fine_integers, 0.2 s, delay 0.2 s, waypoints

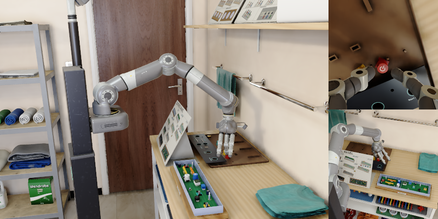R 672 -253 54, -4 -5 -100, -62 -78 7, 29, tips 0 -27 175, 30 125 157, 0 25 178, -30 121 160. Base. Camera -190 -1717 738, 31 92 -26, 94 -33 -4
67154,-25316,5411,29082,-10091,-323,2927,0,-2747,17547,3034,12484,15657,0,2509,17798,-3034,12125,16007,0,0,0

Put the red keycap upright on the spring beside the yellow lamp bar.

67178,-25317,3479,29052,-10202,-309,3113,0,-2871,17543,3034,12492,15649,0,2581,17795,-3034,12562,15579,1,0,3
